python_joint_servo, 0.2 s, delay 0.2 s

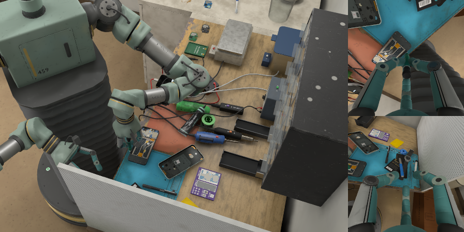R joints 78 31 -127 142 15 -94 -130, 411 -30 141, 71 50 -50, 49 -86 -15, 36, tips 0 -26 146, 23 13 147, -22 12 146. L joints 57 35 -72 134 119 -136 -100, 332 134 107, 0 0 -100, 47 -88 0, 6, tips 0 14 146, 9 -5 147, -8 -3 146. Torso joints 376. Base. Camera 1015 -79 1259, -50 29 -82, 48 87 1
right.servo_j([1.360, 0.542, -2.210, 2.483, 0.261, -1.644, -2.276])
right.gripper.move(0.036)
right.move_thumb(0.000, -0.026, 0.146)
right.move_index(0.023, 0.013, 0.147)
right.move_middle(-0.022, 0.012, 0.146)
left.servo_j([0.993, 0.613, -1.257, 2.345, 2.084, -2.365, -1.740])
left.gripper.move(0.006)
left.move_thumb(0.000, 0.014, 0.146)
left.move_index(0.009, -0.005, 0.147)
left.move_middle(-0.008, -0.003, 0.146)
torso.move(0.376)
base.move(0.000, 0.000, 0.000)

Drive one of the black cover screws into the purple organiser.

right.move_thumb(0.000, -0.025, 0.146)
right.move_index(0.022, 0.013, 0.146)
left.servo_j([0.903, 0.584, -1.155, 2.340, 2.168, -2.534, -2.427])
left.gripper.move(0.033)
left.move_thumb(0.001, -0.019, 0.122)
left.move_index(-0.021, 0.021, 0.115)
left.move_middle(0.018, 0.017, 0.122)
